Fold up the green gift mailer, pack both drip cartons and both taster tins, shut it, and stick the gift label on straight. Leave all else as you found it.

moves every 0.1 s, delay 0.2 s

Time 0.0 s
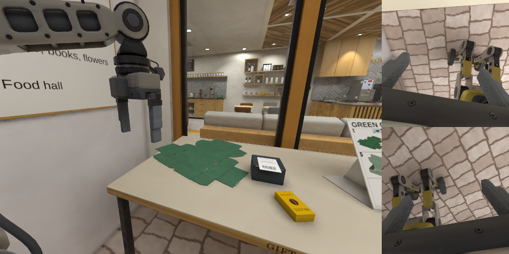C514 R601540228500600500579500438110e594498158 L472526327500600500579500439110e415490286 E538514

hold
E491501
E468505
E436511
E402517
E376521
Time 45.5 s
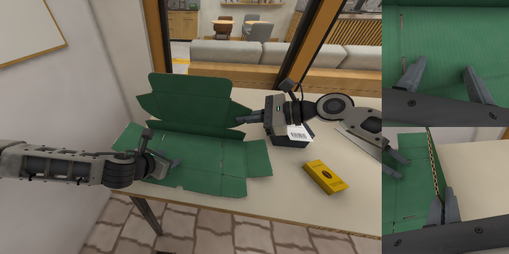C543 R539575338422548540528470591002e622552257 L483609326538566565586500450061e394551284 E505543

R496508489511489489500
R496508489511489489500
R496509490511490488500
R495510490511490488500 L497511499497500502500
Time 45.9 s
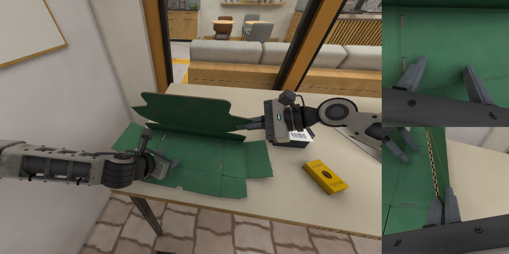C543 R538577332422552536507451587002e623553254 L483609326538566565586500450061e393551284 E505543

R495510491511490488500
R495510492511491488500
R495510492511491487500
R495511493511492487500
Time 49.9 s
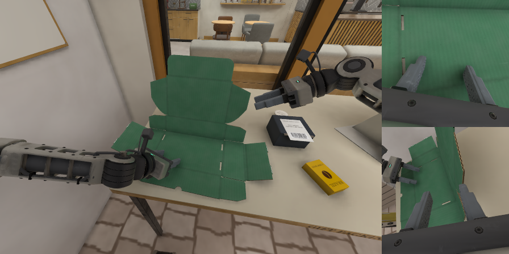C543 R554565345419554521535516593042e619546265 L483609326538566565586500449061e394550284 E505543

R489520470501492483496
R487520469501492483500
R486520469500492483496 L498505501496498502503
R484520470500493483500 L499491505492497504503
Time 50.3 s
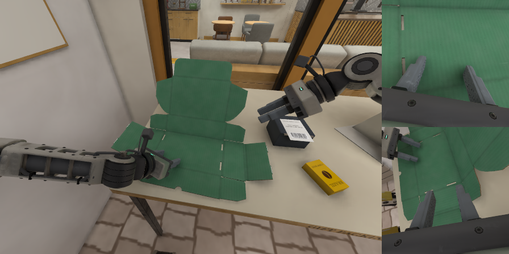C543 R553570333431570516529507595034e623543261 L483609326538566565586500449061e394550284 E505543

R480520471500494484495e496494509 L501482510489495505507
R474518471499495485500 L502485514486494505500
R468517472499497485494 L501497515483493506505
R462518474499499485500 L501501516483493507500e521481520
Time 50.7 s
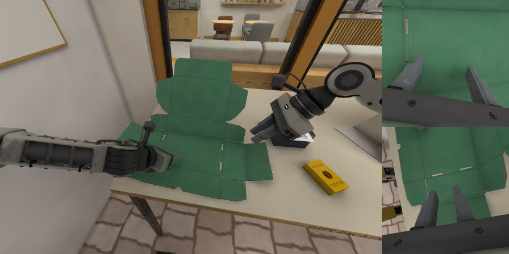C544 R546578319449585510520500598025e622540261 L483605327532574560588499453068e396545287 E505543

R459517474498500486493 L501502515483493506505
R458517474498500486500 L501502515483493506500
R458517474498500486496 L501502515483493506504
R458516475499500486500 L501501514483493507500
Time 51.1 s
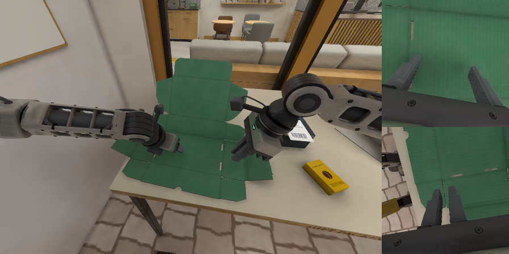C544 R530586308469595508518498598012e613540275 L483604334520589542593497463078e404538295 E505543

R458516474498501486494 L501501514483492506505
R458517474498501486500 L502501514483492506500
R464514478499500488500 L502503512484493506503
R481507487 L502508509488495504500
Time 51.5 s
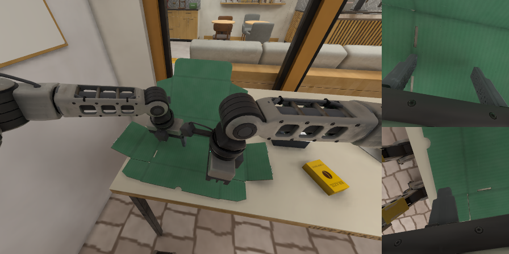C544 R512593296490599505517496598000e590542292 L484605340508598520597498474087e415536302 E505543

R495502496500500498500 L501515506492497503500
L500521503
L500522501
L499514500500500500500
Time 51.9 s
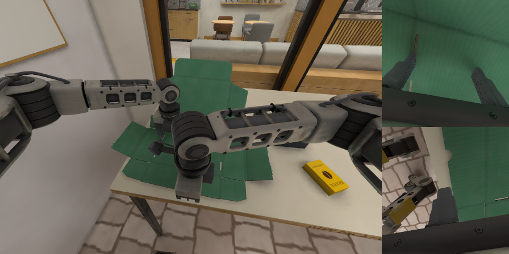C544 R503596290501600505517495598000e573542298 L484608345501600501598500482090e425539306 E505543

hold
L499514500
hold
hold
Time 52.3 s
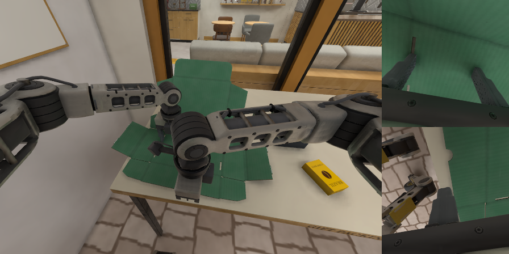C543 R503597291501600505517495598000e573543298 L484611345500600500598500482090e426540306 E505543

hold
R500500503
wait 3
R497520500499502500500
R495538498499504500500
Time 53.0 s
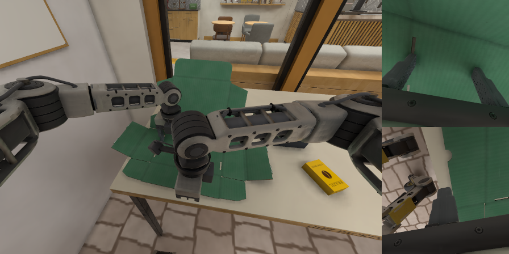C543 R503596291501600505517495598000e574543298 L484611345500600500598500482090e426540306 E505543

R495539499
R498527502
R500515503
R501505504500501501500
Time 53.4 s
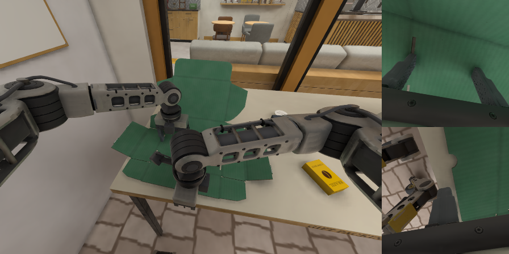C543 R501608290501600504521496598000e572549297 L484611345500600500598500482090e426540306 E505543

R501501508
R502501511500500500500
R502501509
R501500506
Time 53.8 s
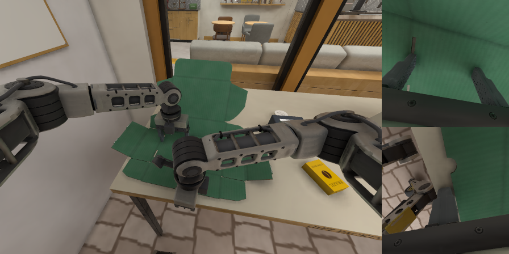C543 R501611292501600504521496598000e572551297 L484611345500600500598500482090e426540306 E505543

R501498506
R501494506
R500491507
R500489508
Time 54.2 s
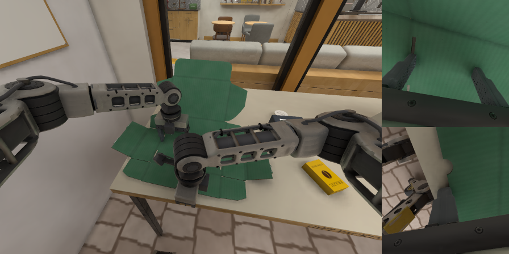C543 R502611293501600504521496598000e573551297 L484611346500600500599500483090e426540306 E505543

R501486509
R501484511
R501484513
R501484514
